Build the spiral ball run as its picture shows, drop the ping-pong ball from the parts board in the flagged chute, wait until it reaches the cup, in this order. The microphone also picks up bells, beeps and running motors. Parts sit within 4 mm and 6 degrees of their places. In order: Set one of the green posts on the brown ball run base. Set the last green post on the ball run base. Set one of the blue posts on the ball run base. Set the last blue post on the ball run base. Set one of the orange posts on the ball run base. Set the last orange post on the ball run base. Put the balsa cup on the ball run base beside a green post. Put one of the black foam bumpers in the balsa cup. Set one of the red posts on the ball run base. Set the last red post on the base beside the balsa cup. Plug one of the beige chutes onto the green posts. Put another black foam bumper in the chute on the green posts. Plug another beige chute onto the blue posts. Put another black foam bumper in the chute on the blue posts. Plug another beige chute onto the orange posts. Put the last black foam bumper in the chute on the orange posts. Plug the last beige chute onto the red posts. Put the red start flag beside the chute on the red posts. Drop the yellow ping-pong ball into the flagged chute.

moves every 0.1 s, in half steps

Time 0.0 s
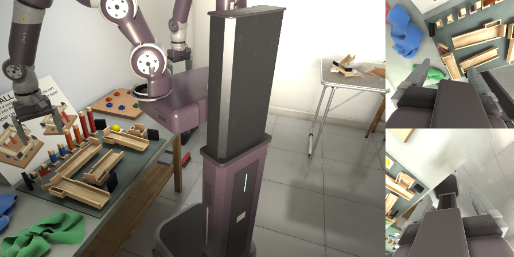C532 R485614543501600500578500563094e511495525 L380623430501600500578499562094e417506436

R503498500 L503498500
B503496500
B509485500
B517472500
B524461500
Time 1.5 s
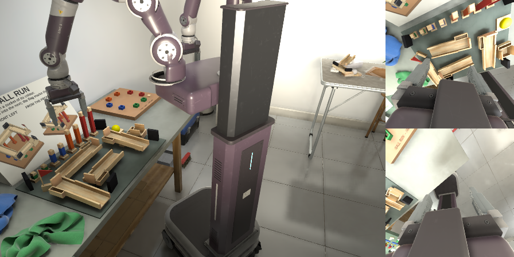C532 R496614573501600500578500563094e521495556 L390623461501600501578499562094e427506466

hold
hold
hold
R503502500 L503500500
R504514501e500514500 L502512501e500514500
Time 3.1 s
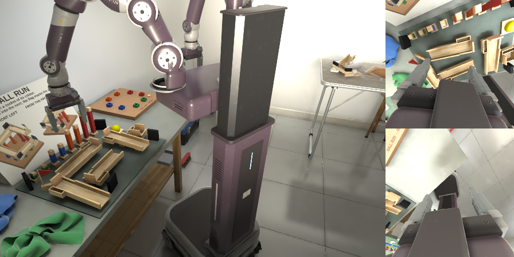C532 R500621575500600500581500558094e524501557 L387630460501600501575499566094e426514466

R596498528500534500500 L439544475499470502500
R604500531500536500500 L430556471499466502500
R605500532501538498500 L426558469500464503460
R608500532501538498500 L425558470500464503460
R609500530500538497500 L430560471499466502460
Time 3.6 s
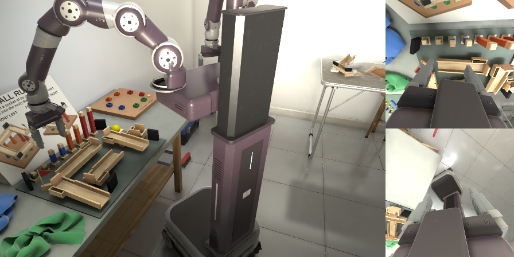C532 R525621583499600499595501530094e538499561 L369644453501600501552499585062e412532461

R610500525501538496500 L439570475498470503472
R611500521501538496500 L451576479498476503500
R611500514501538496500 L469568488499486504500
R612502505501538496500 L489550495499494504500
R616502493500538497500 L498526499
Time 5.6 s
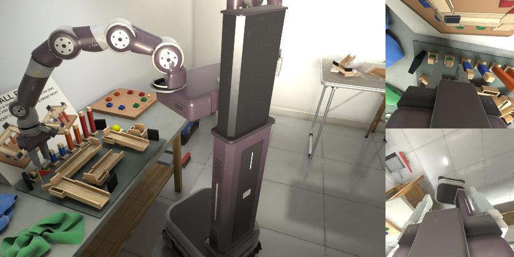C532 R594623577500600499587500450094e577501559 L359663449500600500536500593034e404553458

hold
hold
L500498500
hold
L500506500
L500520500
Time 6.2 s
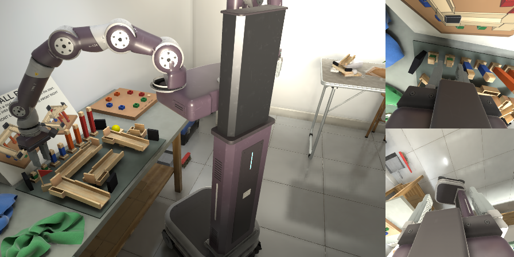C532 R594623577500600499587500450094e577501559 L359664448500600500536500593034e404553458

L501530498
L501534498
L500526500
L502512501
hold
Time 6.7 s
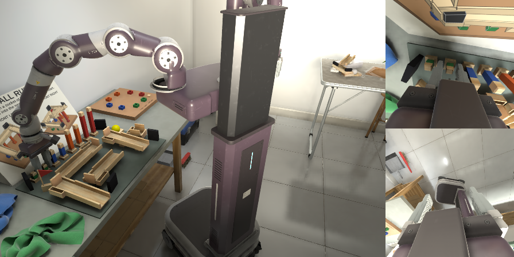C532 R594623577500600499587500450094e577501559 L359670448500600500536500593034e403559458

hold
L500496500500500500466
L500498500
hold
hold
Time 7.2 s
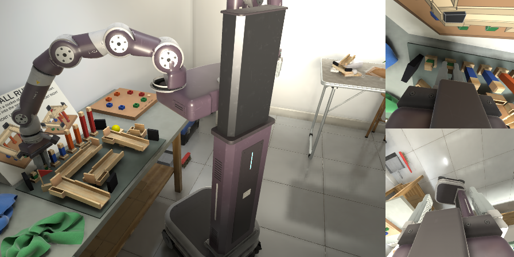C532 R594623577500600499587500450094e577501559 L358670448500600500536500593015e403559458

L502486501
L503464500
L504436505
L509412514
L518404530
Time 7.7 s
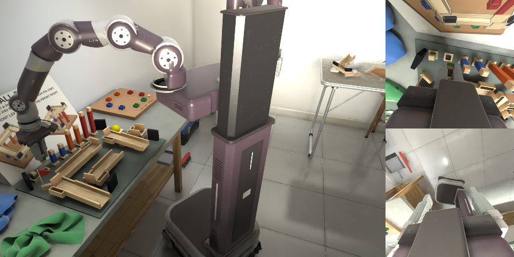C532 R594623577500600499587500450094e577501559 L359656450499600500536501593015e405548459

L526412549
L535430567
L541446584
L545456592
L546460593
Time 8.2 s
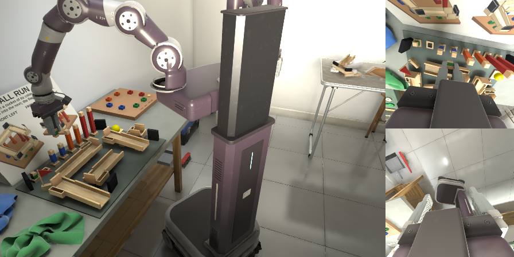C532 R594623577500600499587500450094e577501559 L369640469499600499536501593015e413529470

L546460593
L546460593
L546462593
L546464593
L547470596
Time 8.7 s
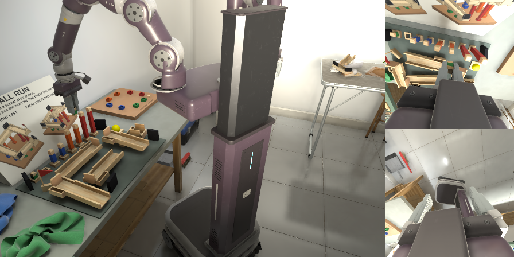C532 R594623577500600499587500450094e577501559 L380630493499600499536501593015e422518484

L548480597
L548490597
L547498598
L549508600
L548518597503502500500
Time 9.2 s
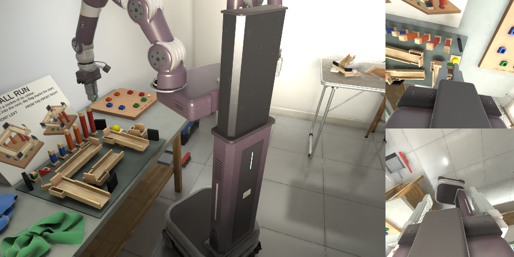C532 R595623577500600499587500450094e577501559 L393629519500600499536501593015e430515498

L547526596
L545530595
L545532595
L545530595
L545530595
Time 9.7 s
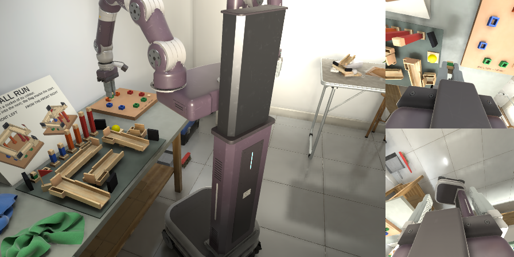C532 R594623577500600499587500450094e577501559 L405637544499600499537502593015e434522514

L548532594
L546532593
L545532595
L545532595504500498500
L545532595
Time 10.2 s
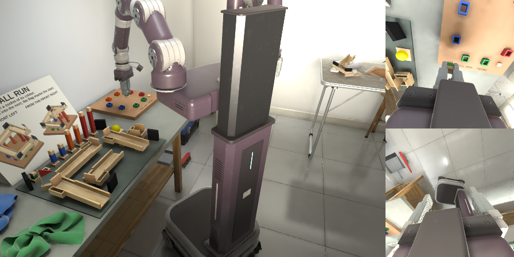C532 R595623578500600499587500450094e577501559 L417646568500600499537501593015e440532530

R500498497 L545532595
L545532595
L546532593
L546530593
L538530580
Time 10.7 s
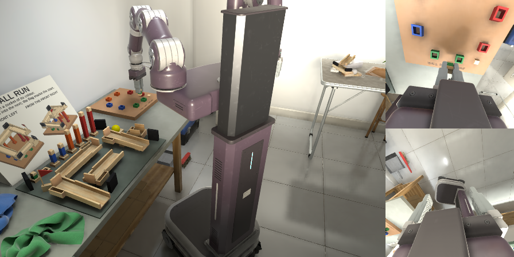C532 R595623578500600499587500450094e577501559 L429654592500600499537501593015e448548543

L529528558
L517522535
L508510513
hold
hold
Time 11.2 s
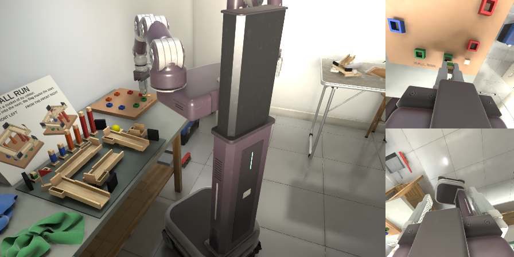C532 R595623577500600499587500450094e577501559 L432658598500600500537500593015e451557547

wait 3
L498498499
hold
hold
L500498497
hold
hold
L496500495
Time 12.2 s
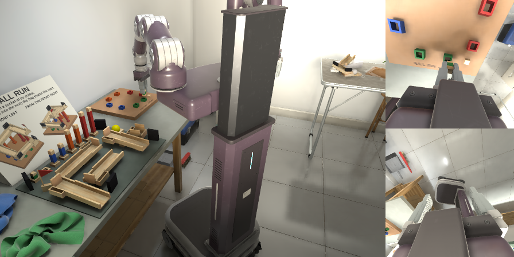C532 R595623578500600499587500450094e577501559 L432658599500600500537500593015e451557547

L496502492
L494502491
L493502493500502500500
L496504495
L498508496
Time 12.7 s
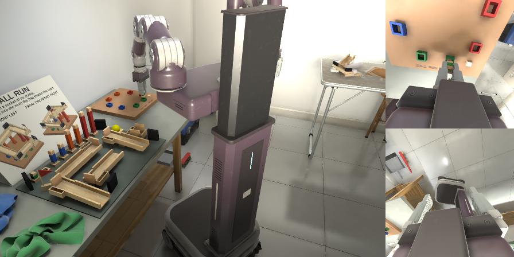C532 R595623578500600499587500450094e577501559 L430660597501600500538500592015e450558546

L500510497
L500510497
L500510497
L500510497
L501510498
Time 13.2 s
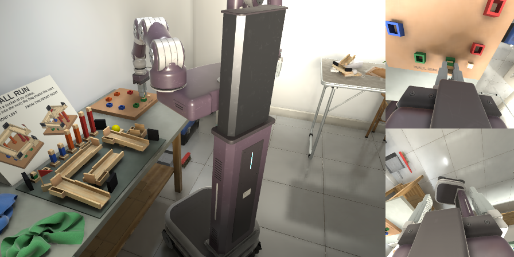C532 R595623578500600499587500450094e577501559 L430662597501600500538500592015e450560547

L498512499
L498510499
L500510497502500501500
L498510499
L498508499
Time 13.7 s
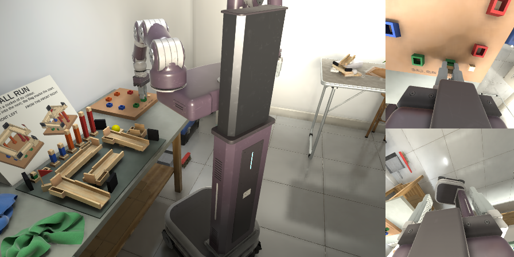C532 R595623578500600499587500450094e577501559 L430666597500600500538500592015e450563547

hold
hold
hold
L498500499
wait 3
L498500499500500500515
L500498500
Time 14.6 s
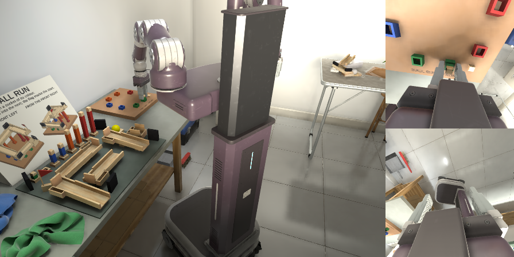C532 R595623578500600499587500450094e577501559 L430666597500600500538500592030e450563547

L501478498
L499454492
L488438472500506500500
L477436446500514500500
L465448423500522500500
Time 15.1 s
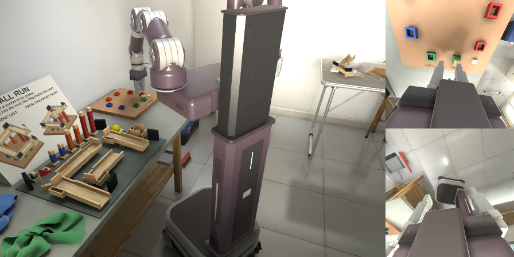C532 R595623578499600499587500450094e577501559 L427653590500600501544499590030e448550544

L458462408498526499500
L456470401498526499500
L456472401497526500504
L454472400497526500500
L455472398497528500500
